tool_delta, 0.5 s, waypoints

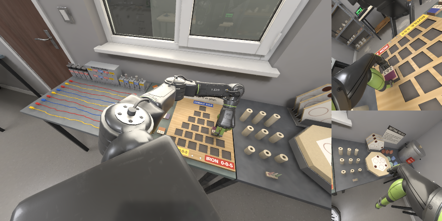R 444 118 -12, 0 100 0, 89 0 46, 96, tips 15 -12 123, 21 106 124, 4 106 125, -13 107 122, -28 104 102. L 280 543 334, 0 100 -1, 31 1 95, 37, tips 15 -20 124, 23 -73 125, 6 -72 125, -10 -42 56, -22 -42 51. Base. Head 63 49. Camera 596, 0 75 66, 100 0 0

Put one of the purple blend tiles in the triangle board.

R500500500500500500500t500500500 L500501501500499499485t501484497i499509498m500508498r500500500l500500500 B500500500 E499500
